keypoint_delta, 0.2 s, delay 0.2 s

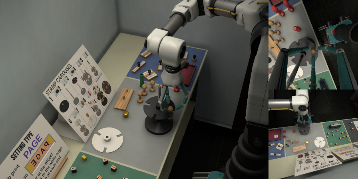R 106 1009 926, 0 100 0, 27 0 -96, 38, tips 0 -26 199, 22 13 199, -22 13 199. Base. Camera 1140, -3 70 71, 100 4 0

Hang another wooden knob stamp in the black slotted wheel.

R500453557471500488528500512t500500500i501501500m500500500
